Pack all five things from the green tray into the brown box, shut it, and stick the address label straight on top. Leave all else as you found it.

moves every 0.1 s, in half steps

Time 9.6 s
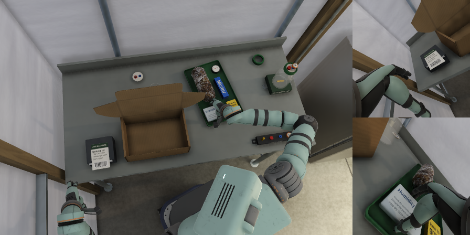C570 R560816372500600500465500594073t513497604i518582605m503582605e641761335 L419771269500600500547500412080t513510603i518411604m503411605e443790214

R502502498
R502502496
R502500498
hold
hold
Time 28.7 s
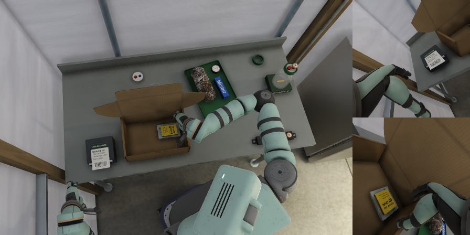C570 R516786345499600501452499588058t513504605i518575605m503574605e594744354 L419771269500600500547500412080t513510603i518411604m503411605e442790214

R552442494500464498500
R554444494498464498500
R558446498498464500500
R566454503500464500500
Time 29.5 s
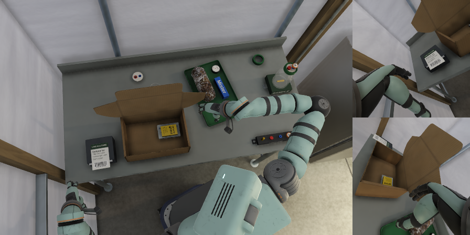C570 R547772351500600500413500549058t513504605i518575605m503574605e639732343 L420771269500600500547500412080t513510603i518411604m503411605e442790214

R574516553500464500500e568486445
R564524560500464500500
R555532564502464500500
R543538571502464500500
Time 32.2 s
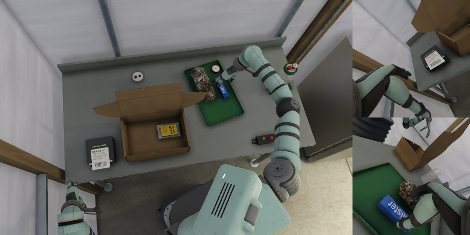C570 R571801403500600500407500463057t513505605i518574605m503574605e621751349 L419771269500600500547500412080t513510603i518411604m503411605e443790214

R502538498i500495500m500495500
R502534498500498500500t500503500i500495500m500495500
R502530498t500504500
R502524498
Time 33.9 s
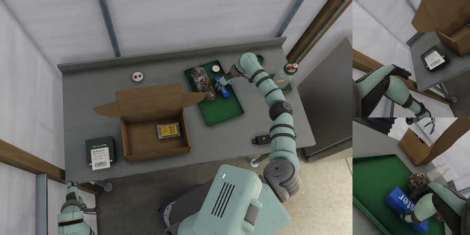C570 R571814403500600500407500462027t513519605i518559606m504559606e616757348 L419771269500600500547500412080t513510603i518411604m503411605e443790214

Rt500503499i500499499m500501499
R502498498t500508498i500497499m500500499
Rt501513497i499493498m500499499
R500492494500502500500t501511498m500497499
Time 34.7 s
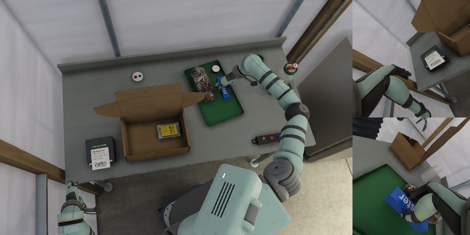C570 R569800395501600501402501478026t513521604i518559605m503559605e630753344 L420771269500600500547500412080t513510603i518411604m503411605e443790214

R485428429500536502500e576448469
R483436427498536502500
R479440427498536502500
R477442427498536502500
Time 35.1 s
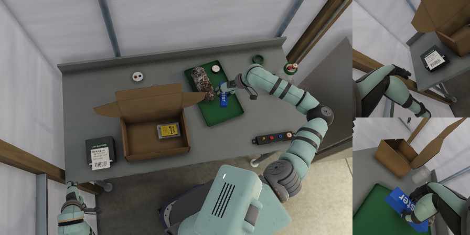C570 R565786379501600501400501506026t513521604i518559605m503559605e646741337 L419771269500600500547500412080t513510603i518411604m503411605e443790214

R473444424498536502500
R470448422498536500500
R462450422498536500500
R452454423498536502500
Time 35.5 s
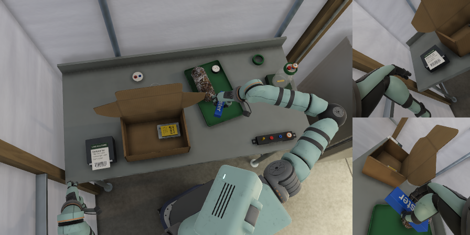C570 R558775362501600501406501533026t513521604i518559605m503559605e650729334 L420771269500600500547500412080t513510603i518411604m503411605e443790214

R441464426498536502500
R429472433498538500500
R416482442498538500500
R406490452500536502500
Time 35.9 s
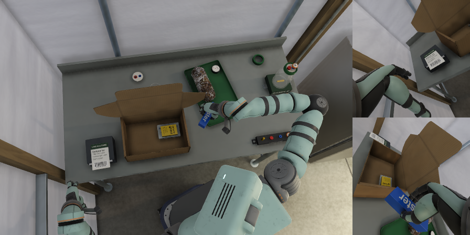C570 R541771348501600500419501558026t513521604i518559605m503559605e637731344 L420771269500600500547500412080t513510603i518411604m503411605e443790214

R401500461500536502500
R398508469500536502500
R400514477500536502500
R405520483500536502500
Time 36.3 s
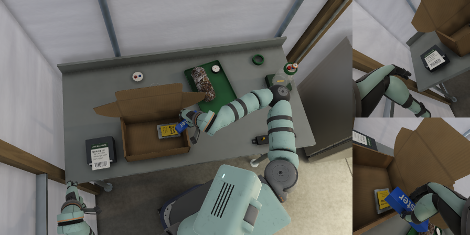C570 R518774342500600500438500578026t513521604i518559605m503559605e605734355 L419771269500600500547500412080t513510603i518411604m503411605e443790214

R413528490500538500500
R424534497500538500500
R440542502500538502500
R456546507500534502500e435528485
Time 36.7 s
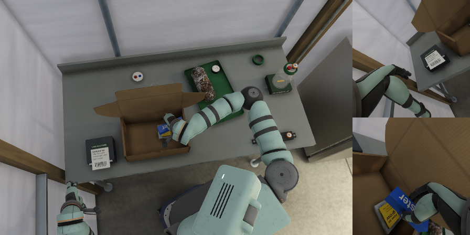C570 R502782342501600501462500592026t513521604i518559605m503559605e580734353 L419771269500600500547500412080t513510603i518411604m503411605e443790214

R478530508498522502500
hold
hold
R506498500
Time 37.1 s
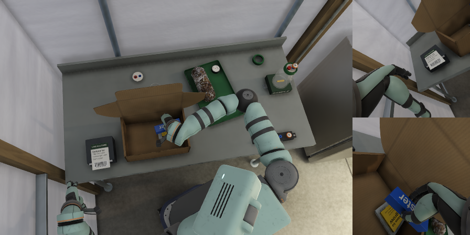C570 R500785343500600500468500595026t513521604i518559605m503559605e576737352 L419771269500600500547500412080t513510603i518411604m503411605e443790214

hold
hold
hold
R504498502
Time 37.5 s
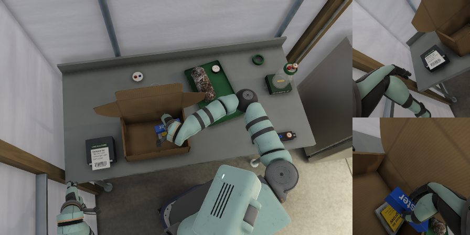C570 R500785343500600500468500595026t513521604i518559605m503559605e576737352 L419771269500600500547500412080t513510603i518411604m503411605e443790214

hold
hold
hold
R498538506502514500500
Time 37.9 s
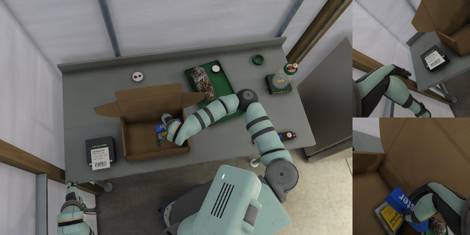C570 R500786343500600500469500595026t513521604i518559605m503559605e576738352 L419771269500600500547500412080t513510603i518411604m503411605e443790214

R495576512502528500500
R499576512500524500500
R505562508500512500500
R506550504500506502500
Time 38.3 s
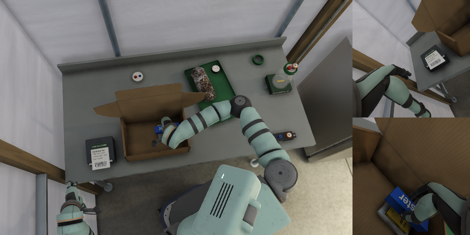C570 R499803346501600500484500599026t513521604i518559605m503559605e572746349 L419771269500600500547500412080t513510603i518411604m503411605e443790214

R504538500
R504520500
hold
hold
hold
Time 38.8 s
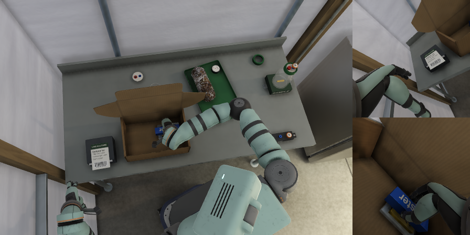C570 R500807346500600500484500599026t513521604i518559605m503559605e573750349 L419771269500600500547500412080t513510603i518411604m503411605e443790214

Rt500510498m500498500
hold
hold
R504494498
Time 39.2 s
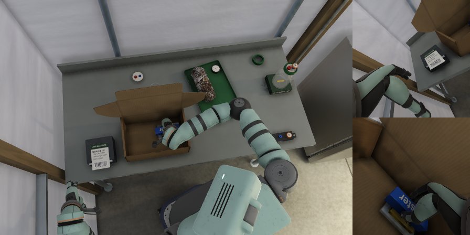C570 R500807346500600500484500599026t512521604i518559605m503560605e573750349 L419771269500600500547500412080t513510603i518411604m503411605e443790214

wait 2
R502498500
hold
Rt500505499i500497499m500498499
R502494498t501500500i500499500m500499500
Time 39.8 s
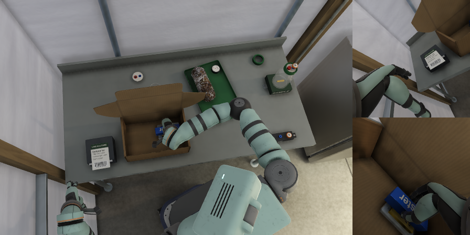C570 R500807346500600500484500599026t512521604i518559605m503560605e573750349 L419771269500600500547500412080t513510603i518411604m503411605e443790214

Rt500499500i500501500m500501500
R502494498t500498500i500502500m500502500
R504494498t500498500i500503500m500503500
R504494498t500498500i500503500m500503500
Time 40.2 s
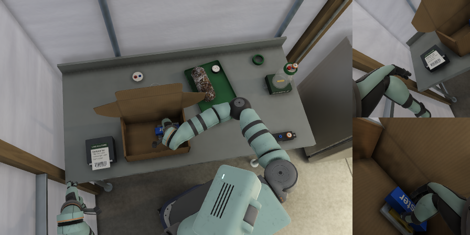C570 R500806345500600500484500599030t512519604i518561605m503562605e573749349 L419771269500600500547500412080t513510603i518411604m503411605e443790214

R508476497t500494500i500506500m500506500
R518442495t500494500m500504500
R532418496i500503500
R546410499
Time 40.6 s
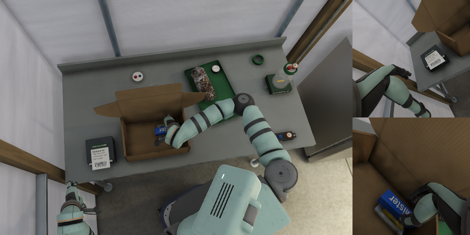C570 R503796345499600500484500599041t512513604i518566605m503567606e576742351 L419771269500600500547500412080t513510603i518411604m503411605e443790214

R560412502
R569416505
R571420509
R573420511e570442503
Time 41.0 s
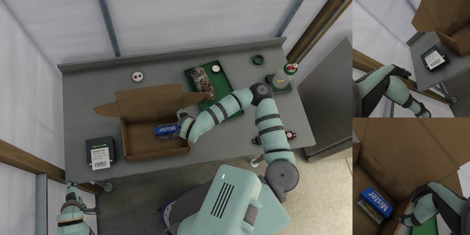C570 R517778346499600500484500599042t512512604i518566605m503567606e589727355 L419771269500600500547500412080t513510603i518411604m503411605e443790214

R573420515e578448498
R572422521e580456492
R568424529
R565424540
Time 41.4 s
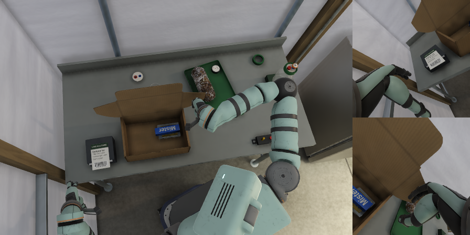C570 R532761351499600500484500599042t512512604i518566605m503567606e607717353 L419771269500600500547500412080t513510603i518411604m503411605e443790214

R562438554
R559460570
R552488583
R544520585
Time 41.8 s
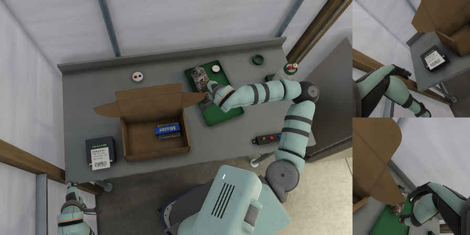C570 R544753366500600500484500599042t512512604i518566605m503567606e623717349 L419771269500600500547500412080t513510603i518411604m503411605e443790214

R536542584e534550494
R530554580e522552496
R525562576e512552499
R521566575
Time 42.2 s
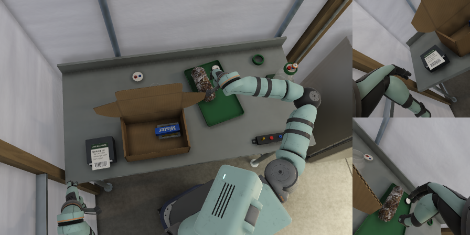C570 R551764385500600499484501599042t512512604i518566605m503567606e628728348 L419771269500600500547500412080t513510603i518411604m503411605e443790214

R517566573
R515568573
R515570571
R515568571
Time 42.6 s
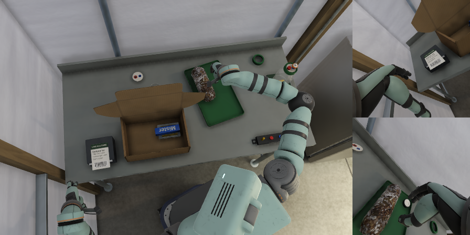C570 R555779402500600499484501599042t512512604i518566605m503567606e627737349 L419771269500600500547500412080t513510603i518411604m503411605e442790214

R517568573
R517566575
R519562577
R524558579
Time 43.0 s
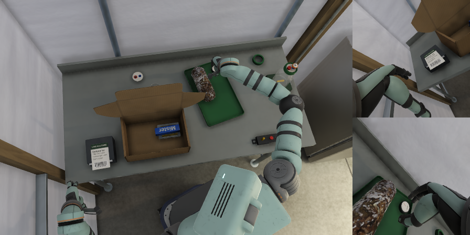C570 R559794419500600499484501599042t512512604i518566605m503567606e621746350 L419771269500600500547500412080t513510603i518411604m503411605e442790214

R525546570
R526526556
R519510537
R507502514
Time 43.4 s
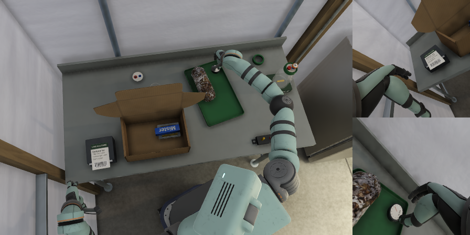C570 R564801433500600499484501599042t512512604i518566605m503567606e614749351 L419771269500600500547500412080t513510603i518411604m503411605e442790214

hold
hold
hold
hold
hold
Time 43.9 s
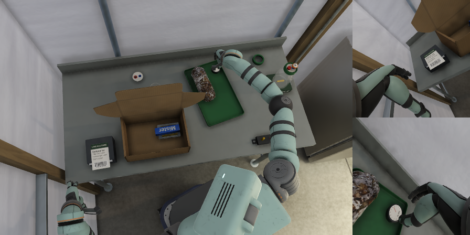C570 R564802433500600500484500599042t512512604i518566605m503567606e614750351 L419771269500600500547500412080t513510603i518411604m503411605e442790214

R498498496
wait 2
R500496498
hold
R500500498t500498500i500502500m500502500
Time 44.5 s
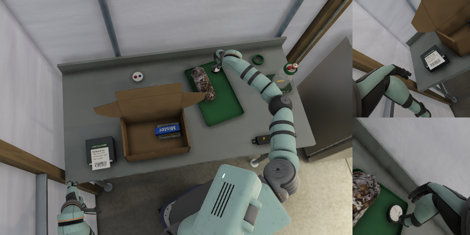C570 R564802433500600500484500599042t512512604i518566605m503567606e613750351 L419771269500600500547500412080t513510603i518411604m503411605e442790214

R502514498t500492500i500508500m500507500
R504528496m500508500
R504532496m500506500
R502528496
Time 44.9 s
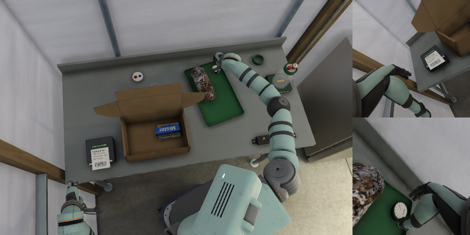C570 R564808433500600500484500599057t512505605i518574605m503574606e613752351 L419771269500600500547500412080t513510603i518411604m503411605e442790214

R502526496
R502522498
R502518498
R502518498
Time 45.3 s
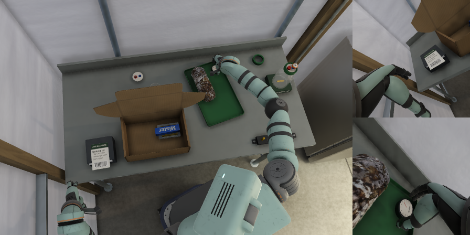C570 R564814432500600500484500599057t512505605i518574605m503575606e611755350 L419771269500600500547500412080t513510603i518411604m503411605e442790214

R502518498
R502514498
R502508498
hold
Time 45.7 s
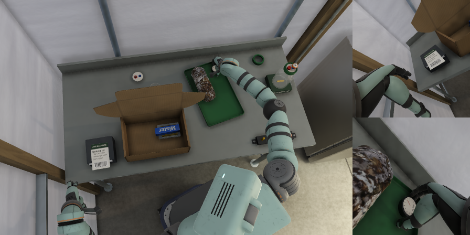C570 R564817433500600500484500599057t512505605i518574605m503575605e610757350 L419771269500600500547500412080t513510603i518411604m503411605e442790214

hold
hold
hold
hold
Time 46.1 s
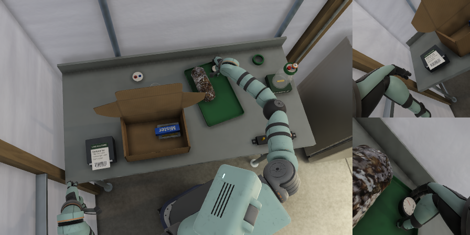C570 R564817432500600500484500599057t512505605i518574605m503575605e610757350 L419771269500600500547500412080t513510603i518411604m503411605e442790214

hold
hold
Rt501506500i500495500m500494500
Rt501511500i500489500m500489500
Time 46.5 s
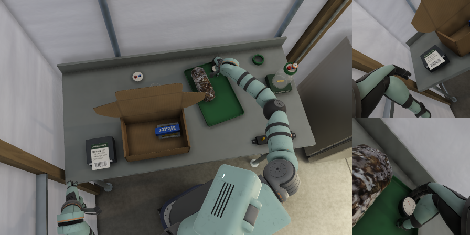C570 R564817432500600500484500599053t512507605i518572605m503572605e610757350 L419771269500600500547500412080t513510603i518411604m503411605e442790214

Rt501504500i500498500m500499500
Rt500508500i500496500m500498500
Rt500511498i500494499m500497499
Rt500512498
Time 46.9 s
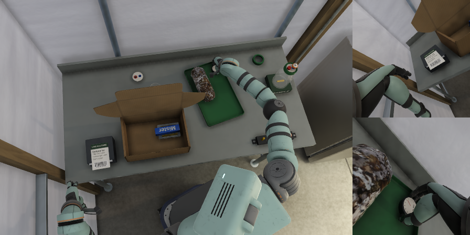C570 R564817432500600500484500599040t513515604i518567605m503568605e610757350 L419771269500600500547500412080t513510603i518411604m503411605e442790214

R502496498i500492499m500495499
Ri499492499
R501480484t501510499
R501450462
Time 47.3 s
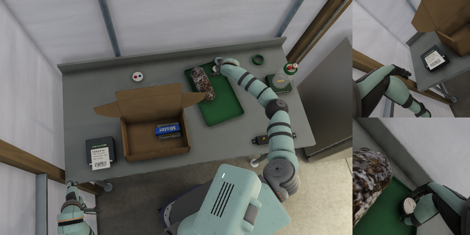C570 R564814430500600500484500599040t513515604i518566605m503567605e612756350 L419771269500600500547500412080t513510603i518411604m503411605e442790214

R502434438e566464491
R502436418e569460487
R501446404
R497454398
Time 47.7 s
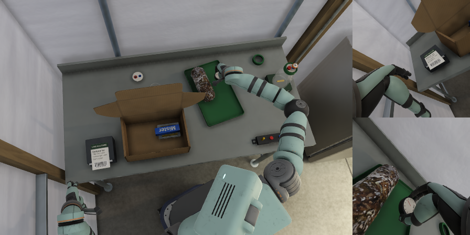C570 R565802412500600501484499599040t513515604i518566605m503567605e628749346 L420771269500600500547500412080t513510603i518411604m503411605e443790214

R495456398
R495458398
R493462394
R488464393
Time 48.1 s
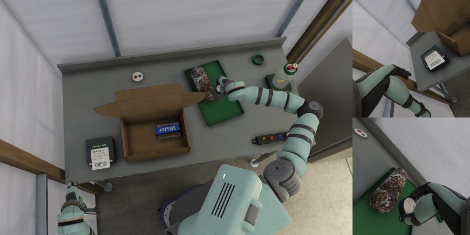C570 R563793389500600501484499599040t513515604i518566605m503567605e638742343 L419771269500600500547500412080t513510603i518411604m503411605e443790214

R485464395
R477466395
R467470398
R455476403
